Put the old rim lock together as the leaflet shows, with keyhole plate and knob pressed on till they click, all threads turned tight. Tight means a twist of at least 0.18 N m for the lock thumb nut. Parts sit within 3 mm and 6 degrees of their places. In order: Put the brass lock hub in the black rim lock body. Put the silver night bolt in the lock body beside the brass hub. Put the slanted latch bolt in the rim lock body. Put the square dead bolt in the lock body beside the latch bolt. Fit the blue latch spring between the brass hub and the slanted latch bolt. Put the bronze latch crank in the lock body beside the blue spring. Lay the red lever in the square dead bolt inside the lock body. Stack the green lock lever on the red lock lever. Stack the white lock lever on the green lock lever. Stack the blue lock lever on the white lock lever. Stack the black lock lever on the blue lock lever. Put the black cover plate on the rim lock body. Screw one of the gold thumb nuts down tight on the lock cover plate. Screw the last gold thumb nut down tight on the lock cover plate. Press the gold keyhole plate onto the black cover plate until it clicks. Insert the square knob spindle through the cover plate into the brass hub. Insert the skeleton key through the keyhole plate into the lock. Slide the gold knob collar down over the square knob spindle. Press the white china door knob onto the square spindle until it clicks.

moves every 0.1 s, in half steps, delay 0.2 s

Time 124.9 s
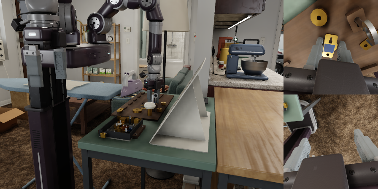C514 R441527388501600500479500402094e431415430 L517584535500600500415500448027e508459537

hold
L498492501
L496480501
L488462497501494498500
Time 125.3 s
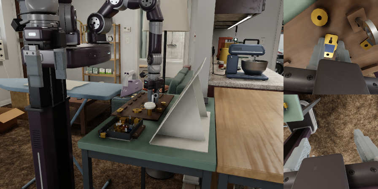C514 R441527388501600500479500402094e431415430 L517584535500600500415500448026e508459537

L473454492500484500500
L446462478500464500500
L419480462500446500500
L396494447500428500500
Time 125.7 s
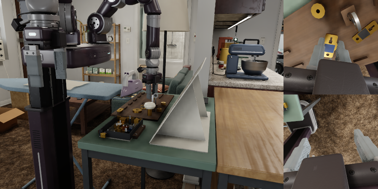C514 R441527388501600500479500402094e431415430 L513575533500600500420500440026e505451536

L383502435498416501500
L388504426498410501500
Re499498502 L401506417498406501500e424498432
Re500498500 L420508410498404501500e433502437
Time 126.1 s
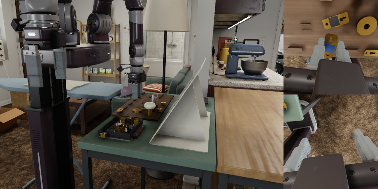C514 R441527388501600500479500402094e432415430 L492573520501600501462501407026e485448528

Re500496500 L435508400498406501500e445506436
L459502382498406501500
L476502372498406501500
L493502365498406501500
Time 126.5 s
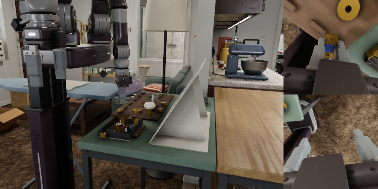C514 R441527388501600500479500402094e432415430 L477574499501600501530501405026e469450515

L508504365496408501500
L516510378496420501500
L517516399496436501500
L514520431496456499500
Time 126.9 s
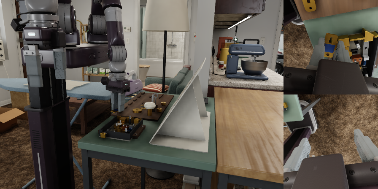C514 R441527388501600500479500402094e432415430 L477574471500600501583500444026e464455503

L509520461496476499500
L504514485498490499500
L501506496498496499500
hold
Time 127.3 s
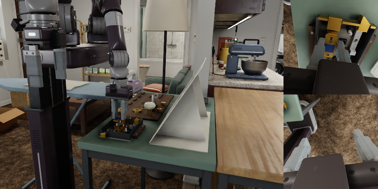C514 R441527388501600500479500402094e432415430 L480578458500600499595500468026e465464496

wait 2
L500502500
hold
L502500501
hold
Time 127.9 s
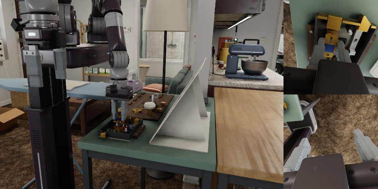C514 R441527388501600500479500402094e432415430 L480578458500600499595499469026e465465496

hold
hold
L499504502
L499506502500498500500
L499508504
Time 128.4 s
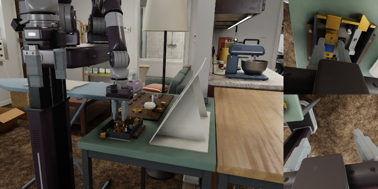C514 R441527388501600500479500402094e432415430 L480578458500600499595499469026e465465496

L499510504
L499512502
L499512502
L499512502
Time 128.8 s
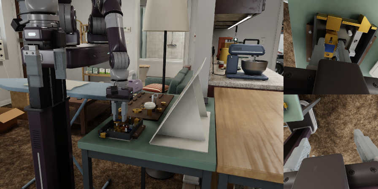C514 R441527388501600500479500402094e432415430 L480579458500600499595499470026e466466496

L499510502
L499508502
hold
hold
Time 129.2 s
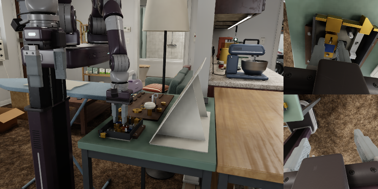C514 R441527388501600500479500402094e432415430 L480581458500600499595499470026e466468495

hold
L499502502500500500512
hold
hold
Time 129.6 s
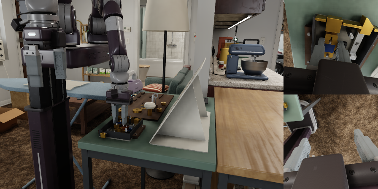C514 R441527388501600500479500402094e432415430 L480582458500600499595499470026e466468495

hold
L499496502
L499488502
L500472506
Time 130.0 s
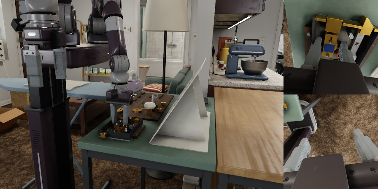C514 R441527388501600500479500402094e432415430 L480582458500600499595499470038e466468495

L502450513500498500500
L510440532500494500500
L520442554500492500500
L531458580502488501500
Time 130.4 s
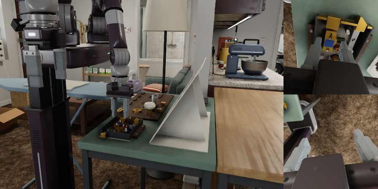C514 R441527388501600500479500402094e432415430 L481574459500600499596499471038e466462497

L541480603502482501500
L547494618502480501500
L550500625502480501500
L550506625502480499500
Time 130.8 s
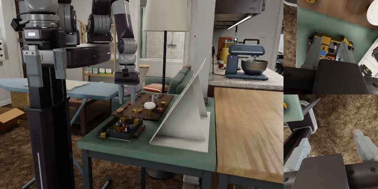C514 R441527388501600500479500402094e432415430 L488566477500600499598500481038e469450507

L548516624502480499500
L543530612502480499500
L535544595504484501500
L528544570502488499500
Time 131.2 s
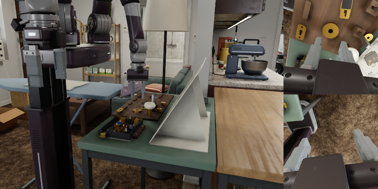C514 R441527388501600500479500402094e432415429 L498568503500600499600500495038e478446520

L516534544502492499500
L507520525
hold
hold
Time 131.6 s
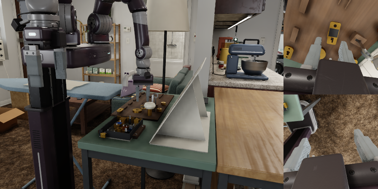C514 R441527388501600500479500402094e432415429 L503575515499600500600501503038e486452526

hold
hold
L501506502
L503512503
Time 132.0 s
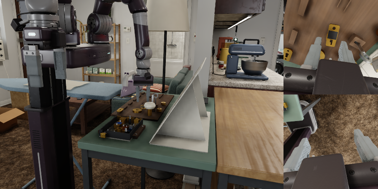C514 R441527388501600500479500402094e432415429 L503576516500600500600500503038e487452526

L501520502
L499526502
L499530504
L499530502
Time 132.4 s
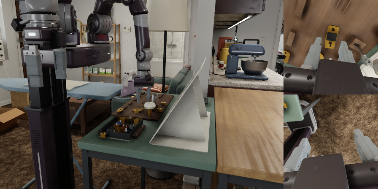C514 R441527388501600500479500402094e432415429 L503578516500600501600500503038e488454526

L499522502
L499514502
hold
hold
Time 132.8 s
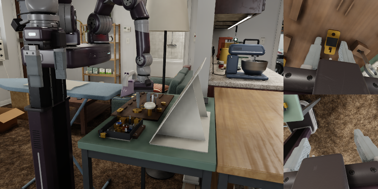C514 R441527388501600500479500402094e432415429 L503584516500600500600500503038e490459525

L499502502
hold
L499502502498500499462
hold
hold
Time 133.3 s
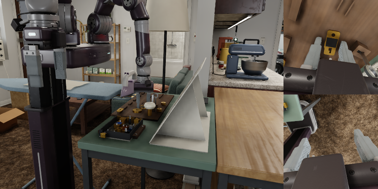C514 R441527388501600500479500402094e432415429 L503584516500600500600500503038e490460525

hold
L499500502
L499492502
L498480501
L497458497500506500500
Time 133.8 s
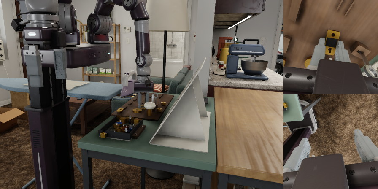C514 R441527388501600500479500402094e432415429 L503584516500600500600500503024e490460525

L494438492500518500500
L491434481500536500500
L485446471502556501500
L481468459501574502500
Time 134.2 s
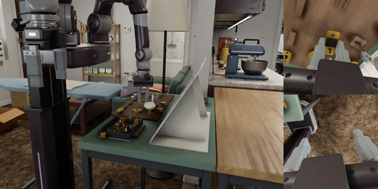C514 R441527388501600500479500402094e432415429 L503575515501600499600499497024e487452526

L477486450499590502500
L476498445499598502500
L477502443499600502500
L474502445498600501500
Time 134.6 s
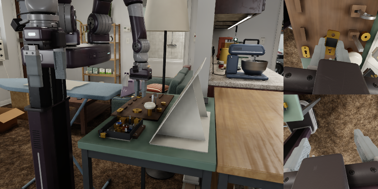C514 R441527388501600500479500402094e432415429 L499567506500600500586500449024e481445523

L474502445498600501500
L474502445498598499500
L475502443498598499500
L474502445499600502500
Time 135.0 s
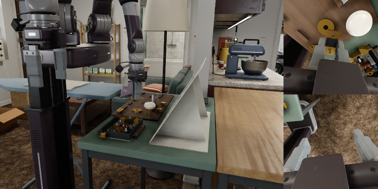C514 R441527388501600500479500402094e432415429 L495567494500600500529500404024e476447516

L476502445499600502500
L476502445498598499500
L476502445498598499500
L476500445498600499500
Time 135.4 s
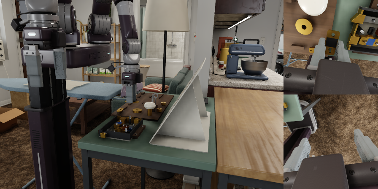C514 R441527388501600500479500402094e432415430 L490567482500600501458501409024e472449509

L476502445498600499500
L476512445498598499500
L478522448498592499500
L480538455498582499500
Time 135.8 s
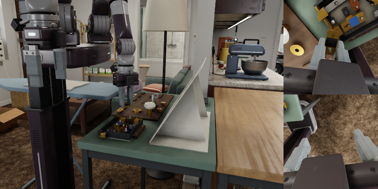C514 R441527388501600500479500402094e432415430 L485567470501600500408501461024e468452504

L483548464498566499500
L488544476498544499500
L495528488498524499500
L497514497498512499500
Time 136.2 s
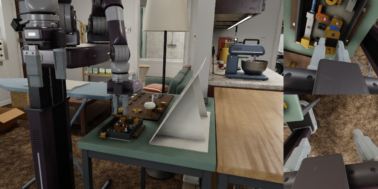C514 R441527388501600500479500402094e432415430 L481574460501600500402501520024e466460497

hold
hold
hold
hold
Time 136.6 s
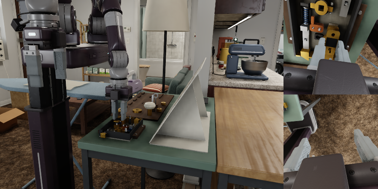C514 R441527388501600500479500402094e432415430 L480578458501600499405501531024e465464495

L499506502500498500500
L499508502
L499510502501498498500
L499512502
L499512502500500500500
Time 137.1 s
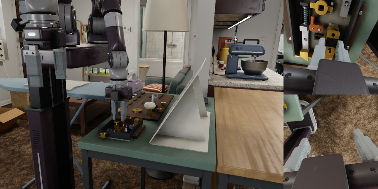C514 R441527388501600500479500402094e432415430 L480578458501600499405501530024e465464495

L501510502
L501508502
hold
hold
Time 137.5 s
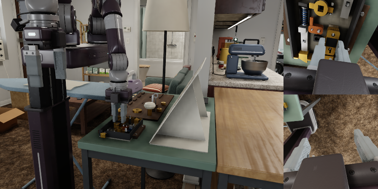C514 R441527388501600500479500402094e432415430 L480580458501600499405501530024e465466494

hold
L499502502500500500512
hold
hold
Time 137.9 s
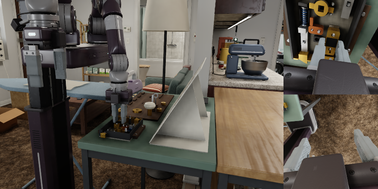C514 R441527388501600500479500402094e432415430 L480581458501600499405502530024e465466494

hold
L499496502
L499486502
L500468508
L501446517
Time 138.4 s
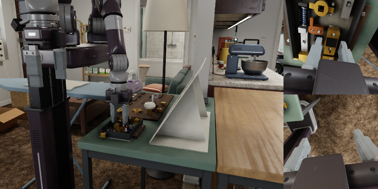C514 R441527388501600500479500402094e432415430 L480581458501600499405501530036e465466494

L507434541502500501500e498434537
L514436573504500499500e503432555
Re500500500 L525454603504500499500e512434560
L533476626504500499500e521446564
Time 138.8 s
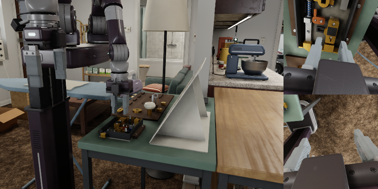C514 R441527388501600500479500402094e432415429 L481568463502600499405502530036e465453502

Re499498504 L539492638e529458565
L543500641504500501500e536470569
L548502637e540478570
Re499496502 L555502628e545482567
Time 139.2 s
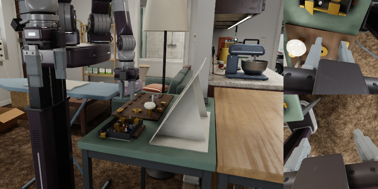C514 R441527388501600500479500402094e432415429 L487563486502600501405502530036e469445513

L561502620
L568502611
L578502599505500497500
L588504592509500498500
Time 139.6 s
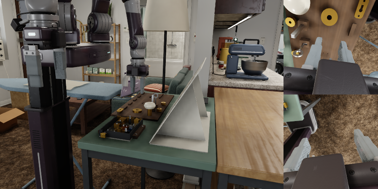C514 R441527388501600500479500402094e432415429 L498563512501600501405500530036e479441527

L597502582511498497500
L606502574514498494500
L617500565517500492500
L623500556519500493500
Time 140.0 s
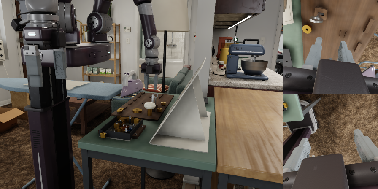C514 R441527388501600500479500402094e432415429 L516563532501600505405499530036e490443539

L630500546519500493500
L637502537514500494500
L642504528510500495500
L645504523507500496500
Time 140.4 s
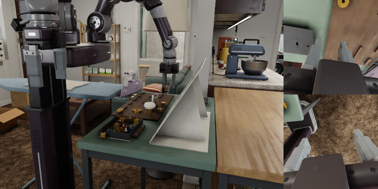C514 R441527388501600500479500402094e432415429 L541563544504599516405499530036e501450543

L634512518506500495500
L616528515506500495500
L587534510
L552532507e523564500
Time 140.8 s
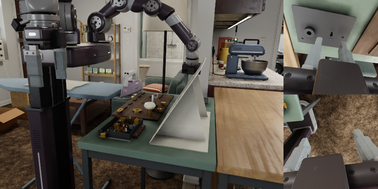C514 R441527388501600500479500402094e432415429 L571564549505597522405499530036e514465545

L526520505502502494500e513528499
L510510503e504508499
hold
hold
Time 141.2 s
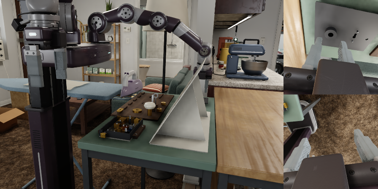C514 R441527388501600500479500402094e431415429 L584570550507597524405499530036e520480545

hold
L498506506498498499508
L497512510498498501500
L497524510e505512504
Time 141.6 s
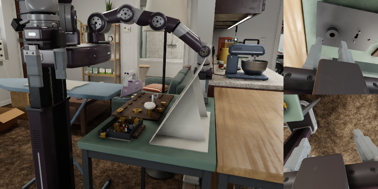C514 R441527388501600500479500402094e431415430 L584570550508597524405500530036e520481545

L498534506e508516502
Re501500502 L498540501e504528499
L498538501
L498528501
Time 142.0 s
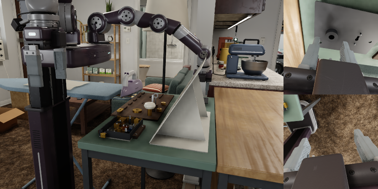C514 R441527388501600500479500402094e431415430 L584574552507597523404500530044e521483546

L499518502
hold
hold
hold
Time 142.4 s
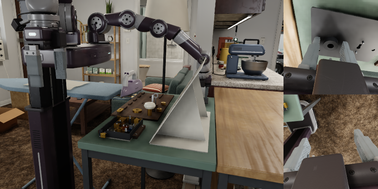C514 R441527388501600500479500402094e431415430 L584580551507597523404500530044e521489546

hold
L498502501500500500460
L498502501500500500460
L498502501500500500467
hold
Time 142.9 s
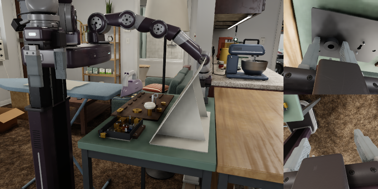C514 R441527388501600500479500402094e431415430 L584580551507597523404500530032e521489546

L498500501
L492494500
L478484498
L455460491
L429438488
